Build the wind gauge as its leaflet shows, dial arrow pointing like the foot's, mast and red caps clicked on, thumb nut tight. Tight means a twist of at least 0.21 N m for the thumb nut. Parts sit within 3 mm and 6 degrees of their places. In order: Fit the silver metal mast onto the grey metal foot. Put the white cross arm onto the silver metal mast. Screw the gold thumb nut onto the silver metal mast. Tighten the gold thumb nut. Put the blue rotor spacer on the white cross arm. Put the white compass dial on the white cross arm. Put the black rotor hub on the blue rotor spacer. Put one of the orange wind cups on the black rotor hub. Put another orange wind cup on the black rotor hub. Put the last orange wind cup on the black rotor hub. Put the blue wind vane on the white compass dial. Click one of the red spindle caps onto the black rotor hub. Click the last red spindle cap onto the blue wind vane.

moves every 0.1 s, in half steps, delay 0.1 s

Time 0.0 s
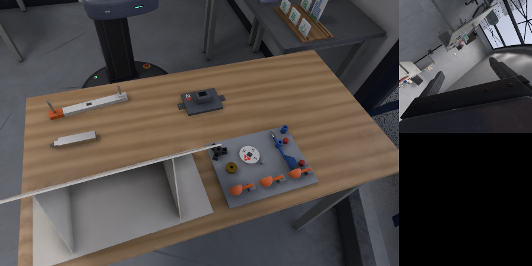C555 R416584435430512430564469430110e431502503

hold
R499508491502500496500
R499520475507500492491
R499538454513500483500
R499556436520500475491
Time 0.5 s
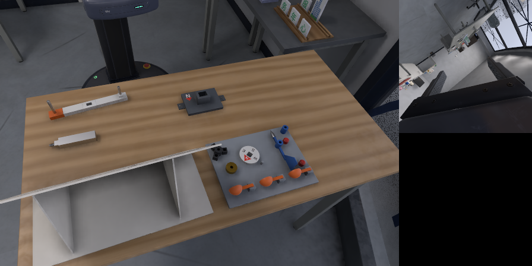C555 R416587431431518430563468429101e432502501

R500566424524502470500
R501568423524502470491
R502570420526500469500
R503570422526500469491
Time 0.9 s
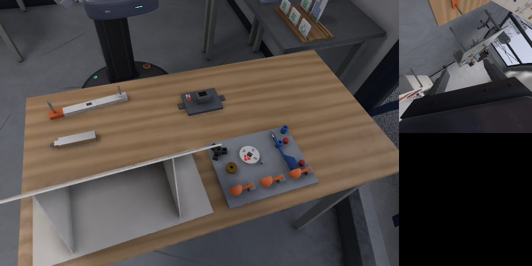C555 R417602415436544437555469423083e433504492

R503570422526500469500
R503568422526502469477
R504566424526502469500
R506566423526502469500
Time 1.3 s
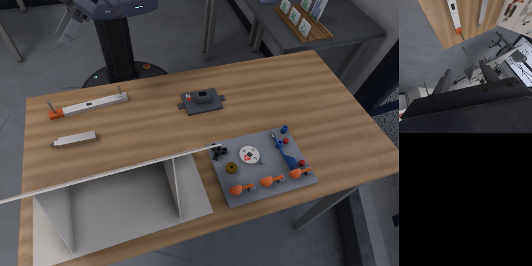C555 R417617398448568449547473416062e433508478

R505566425524502470500
R505566425524502470500
R505566425524502470500
R505566425527502470500
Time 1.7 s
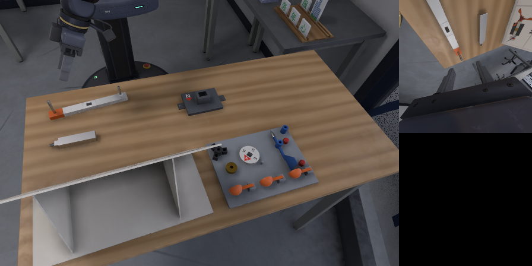C555 R419631382464586465540480410052e430517461

R505564425527504470500
R506562427527504470500
R507562429525504471500
R507562429525504471500
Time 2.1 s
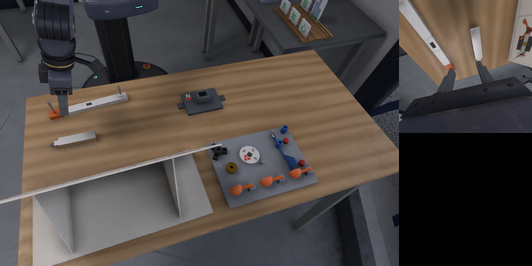C555 R420645365483597485534491406052e426534443

R505550441522502474500
R503534457514502480500
R504518475507502489500
R501506490
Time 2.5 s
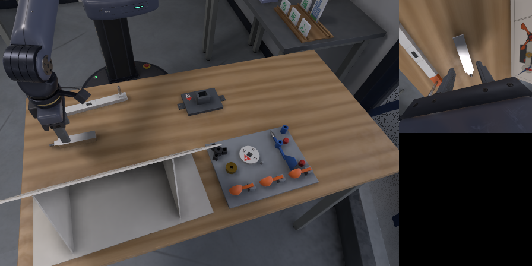C555 R422655354499600500531500405052e421556430

hold
hold
hold
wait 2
R499496503
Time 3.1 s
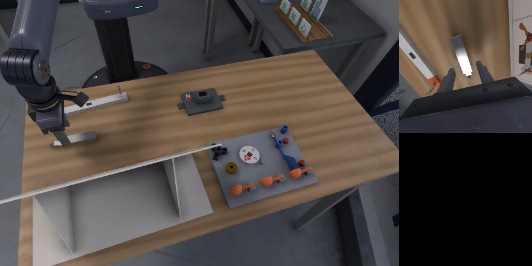C555 R422655353500600500531500405052e421559428

hold
hold
R501500502
R506512506
R511524507501498502500
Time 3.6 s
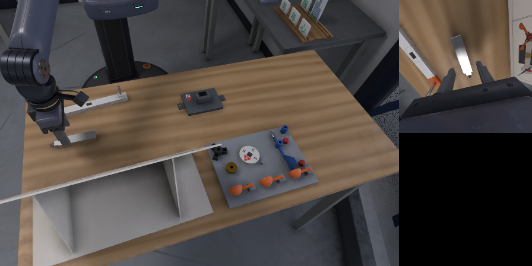C555 R422655353500600500531500405052e421559428

R510534506
R507540505500500500482
R503534505
R502524503
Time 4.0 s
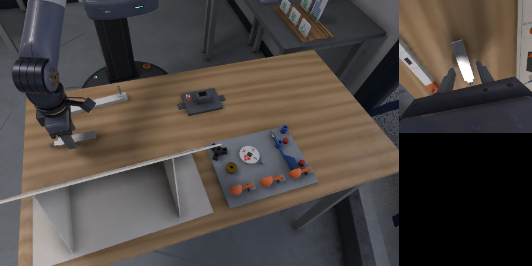C555 R424662354500600501531501405052e422563427

R501512502
hold
R498498501
R499498503498500501466
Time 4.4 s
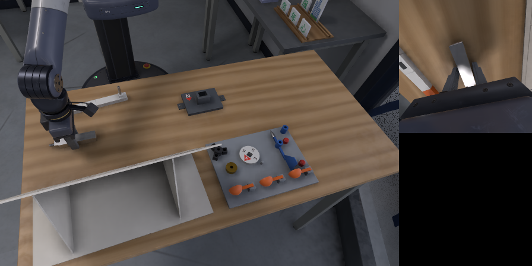C555 R424666354500600500531501405034e422565427

hold
hold
hold
hold
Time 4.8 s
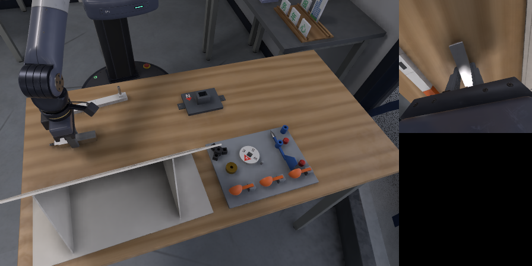C555 R424666354499600500531500405025e422564427

hold
R501482502500498500500
R505462501
R523442507494492501500
R541436515489484502500
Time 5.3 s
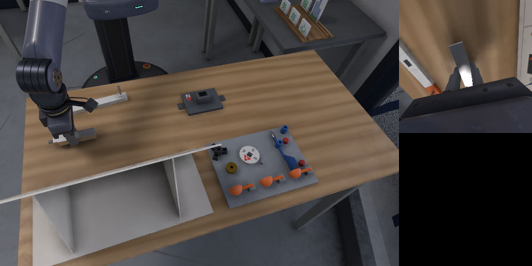C555 R425661354499600499532500405025e422562427

R563444521483478503500
R580462525480472502500
R586476528479470503500
R589480529477468504500
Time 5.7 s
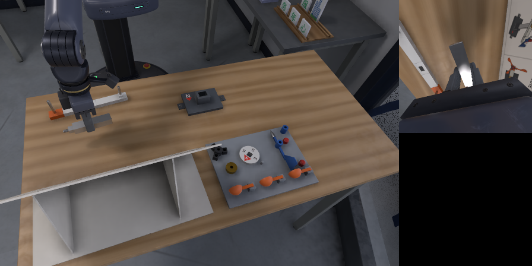C555 R440651359499599486549488414025e429547435

R589484529476470507500
R591484528477470509500
R589482529478470510500
R589482529477470511500
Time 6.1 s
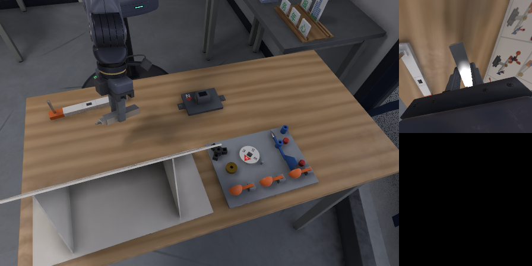C555 R459648365498595469568478430025e440537443

R590482531477470511500
R589482529478472513500
R586480528476474514500
R589482529477472516500
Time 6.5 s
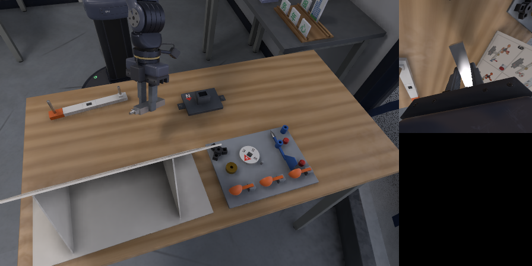C555 R478644371498588452583475451025e451533450

R584482529477474516500
R582482529477474516500
R579482528475474517500
R577482529473476518500
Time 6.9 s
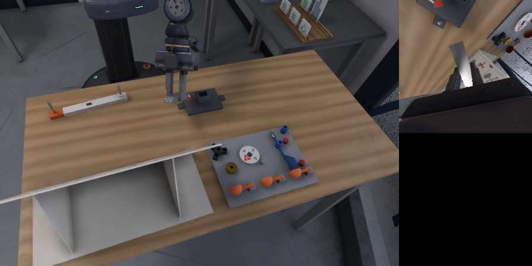C555 R497641378499578437594479473025e461532457

R570482529472476516500
R563484528471476514500
R556486528471478514500
R550484526470478513500
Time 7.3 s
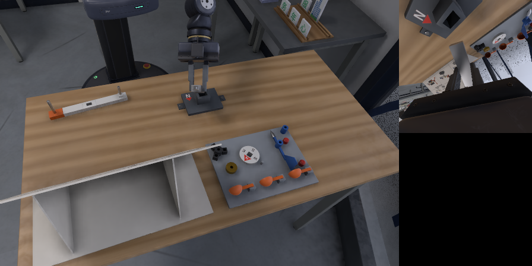C555 R511638384503564423599488493025e471534464

R540486525468478509500
R529488525466480506500
R516488523465482504500
R505490520465482500500
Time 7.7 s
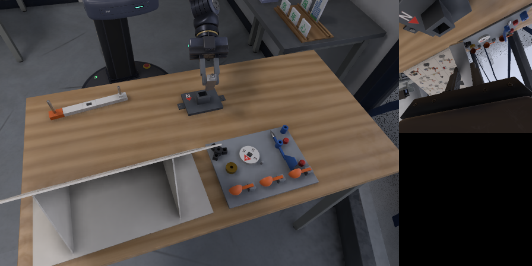C555 R520635389512544411599495510025e478537467

R495492519466482497500
R488492519465482495500
R485494518463484496500
R485500518463486496500
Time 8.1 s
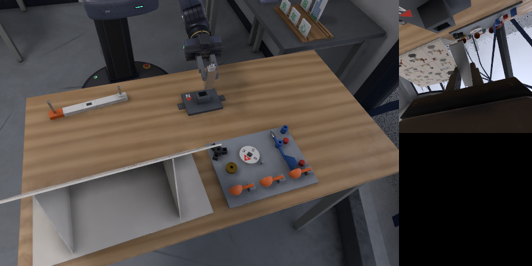C555 R519634393524520405597497524025e481542466

R487512517470490497500
R489522513480494498500
R492522507490498499500
R496516500
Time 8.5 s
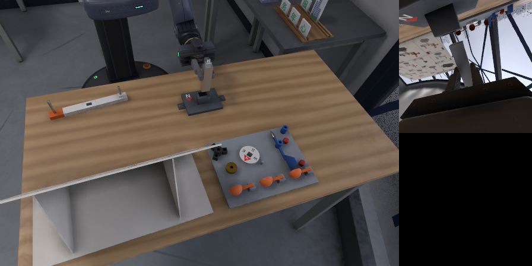C555 R517637396531501405595500531025e485553462

R497508499
hold
hold
hold
hold
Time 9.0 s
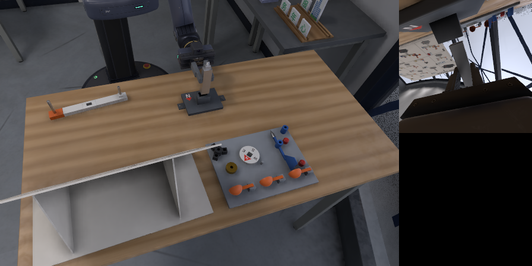C555 R517639396531501405595500531025e486556461

hold
R496498500
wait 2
R497496499497500499500
hold
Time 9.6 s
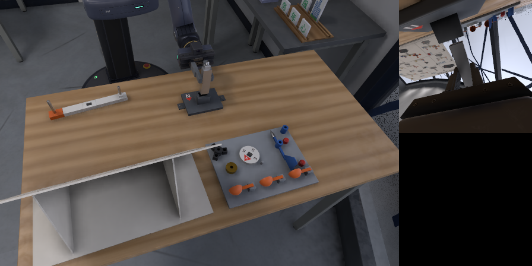C555 R516639396531501405595500531025e486556461

R496498500
R494502501
R492504502497498499500
R494506501
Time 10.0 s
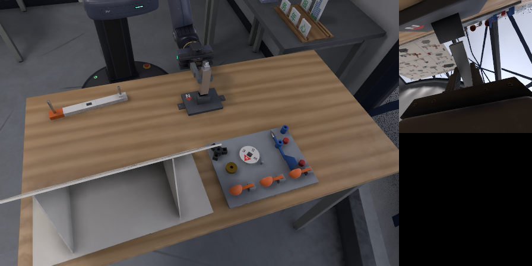C555 R516639396531499405595501531025e486557460

R497508502
R497510502
R497508502
R498508501
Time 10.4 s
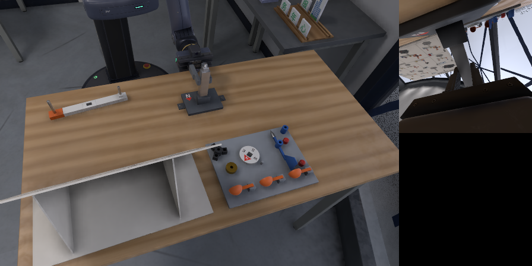C555 R515641396532498405595501532025e486559459

R497510499
R497516499
R497510499
R497508499
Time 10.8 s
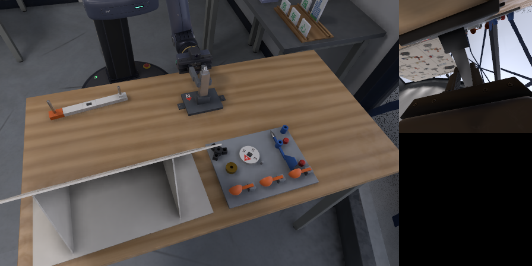C555 R515644396532499405595501532025e487561459

R497508499
R498510501
R498508501
R498508501
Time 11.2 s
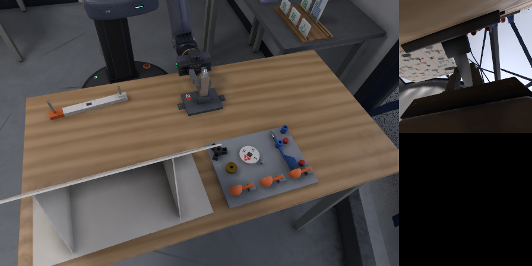C555 R515646396532499405595501532025e488563458

R496508500
R496508500
R496508500
R497510499
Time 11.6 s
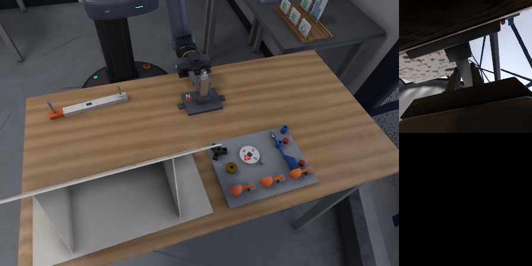C555 R515648396532498405595500532025e488565458

R497512499
R497512499
hold
hold
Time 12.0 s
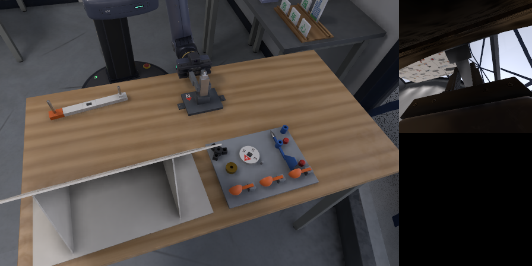C555 R515648396532497405595500532025e488567458

hold
R496502500500500500500
R496496500
R497494499
hold
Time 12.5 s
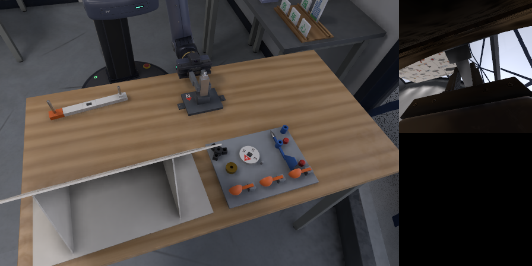C555 R515648396532497405595500532025e488567458

hold
R497498502
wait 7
R498498501500500500510
hold
hold
hold
hold
hold
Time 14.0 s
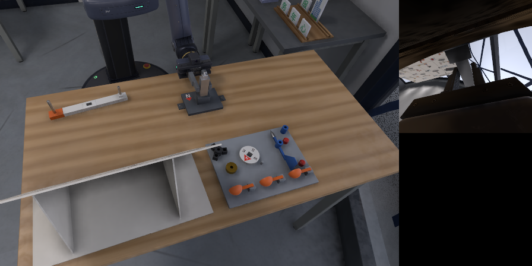C555 R515648396532497405595500532034e488567458

hold
hold
R493484511500500500517
R486470524
R474460534506502499500
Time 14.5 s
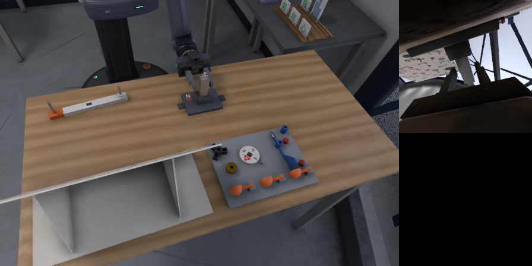C555 R515646398532497405595501532048e488565458

R461458532514506496500
R448470519524510493500
R439488503530514492500
R435498492533518492500
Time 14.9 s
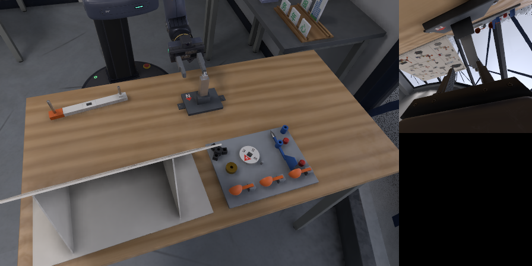C555 R506639403527509404596494526052e485552462

R435500487534520494500
R435500487533524492500
R433500488531526494500
R434502490529526495500
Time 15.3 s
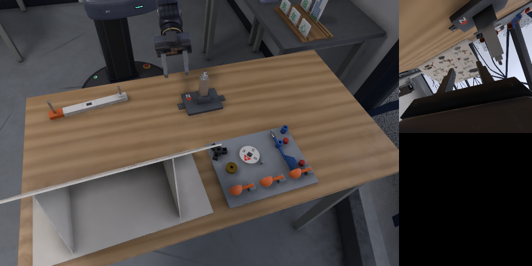C555 R492640400513531406598484508052e476540463

R434500490527526496500
R432500491526530497500
R432498491524532498500
R432498491521532497500
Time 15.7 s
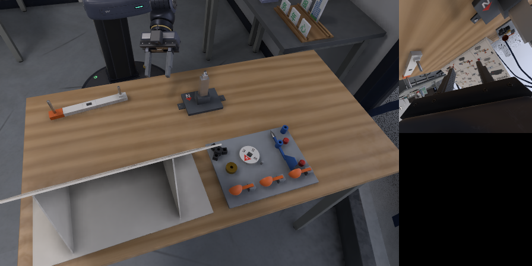C555 R478640398495549413597482484052e467531464

R431498489520534498500
R432498491519534501500
R430498492517536502500
R430498492514536501500
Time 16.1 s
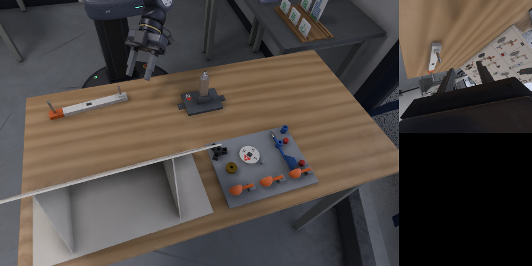C555 R463640396475562425590486458052e460526463

R430500492514536501500
R429504490514538501500
R432508491515536498500
R431512489515536494500
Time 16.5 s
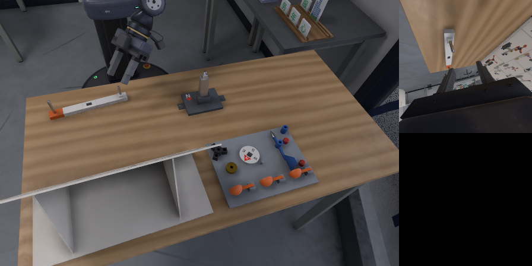C555 R449641393456569442575492434052e455526460

R433518488516534491500
R440526489516532488500
R445530488518530483500
R453532488518526480500
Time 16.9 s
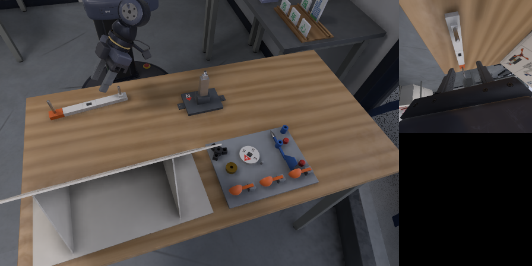C555 R435646391450578463555496417052e448528454

R461536488517522478500
R472530491514516480500
R483518494510510485500
R491508496
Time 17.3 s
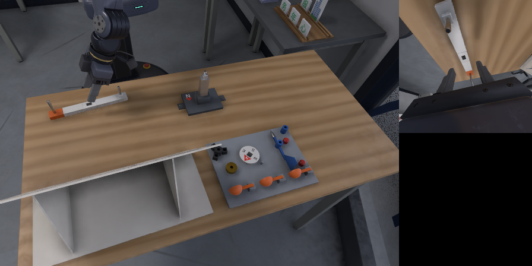C555 R428653388458589480542500409052e440532447

hold
hold
R499498503
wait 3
R501500502
hold
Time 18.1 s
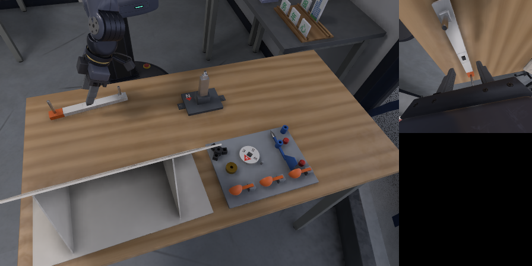C555 R428653388460590482541500409052e438533446

hold
hold
R497514502
R492528502502502499500
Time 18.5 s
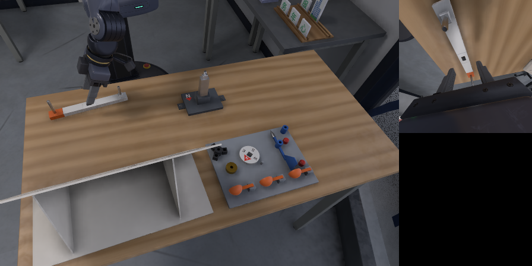C555 R428654388460590481541500409052e438533446

R490538499
R492540498500500500482
R493536500
R494526501
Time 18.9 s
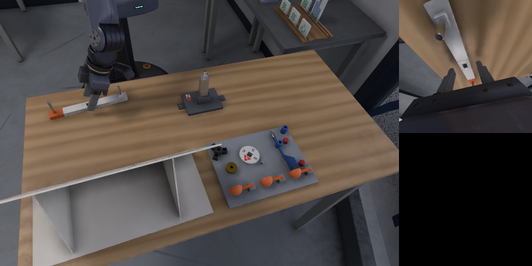C555 R426662388459590483541501409052e438538442

R496512500
hold
hold
R498498501500500500460
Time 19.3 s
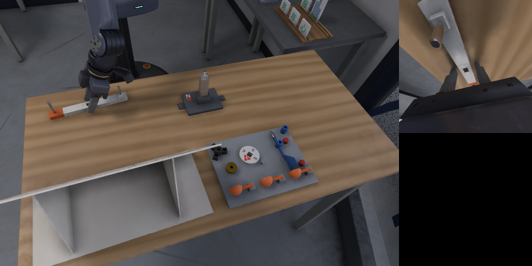C555 R426665387459590482541501409039e438541440

R498498501500500500466
hold
hold
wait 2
R501482502
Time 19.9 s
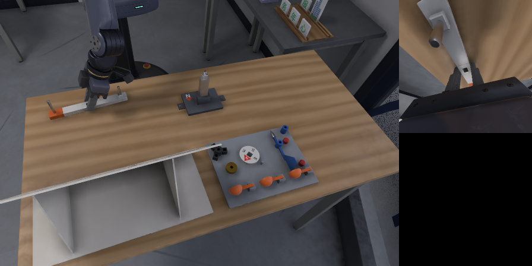C555 R425665387459590483541501409026e438541440

R503462501499502498500
R508444502497510495500
R516436504495518491500
R526448505493526488500
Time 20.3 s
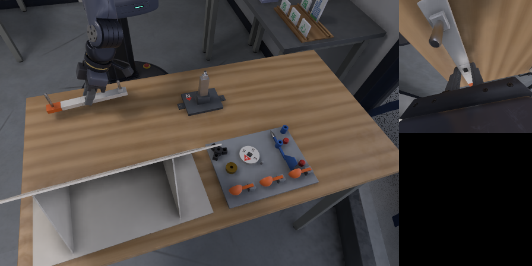C555 R427656387461590483536498407026e438536443

R534468506492532486500
R535480505491534484500
R535484505491534484500
R535486505491534484500
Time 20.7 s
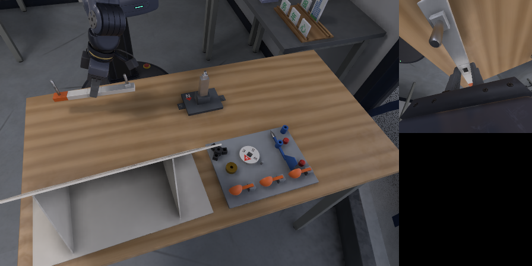C555 R434650388467593486512489401026e438531448

R534488503492534486500
R534488503494534485500
R535488505494536485500
R535486505494536485500
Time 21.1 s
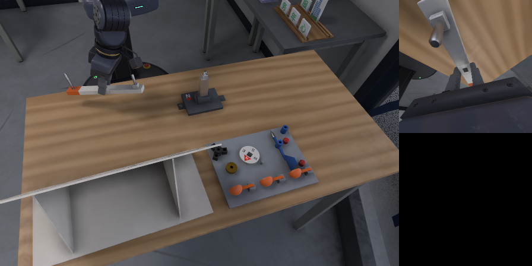C555 R442647389474596488485484402026e440529450

R535486505494536485500
R534488506496534486500
R536488507496536486500
R535486505496536486500
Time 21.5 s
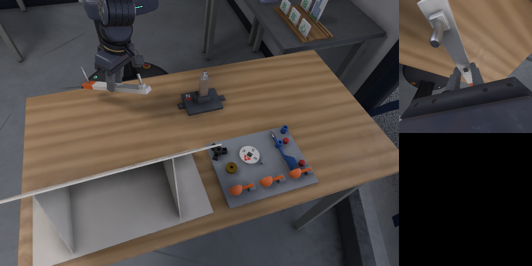C555 R450645390481598491458484411026e441528451

R535486505497536488500
R535486505499536487500
R535488505499536487500
R534486506499536487500
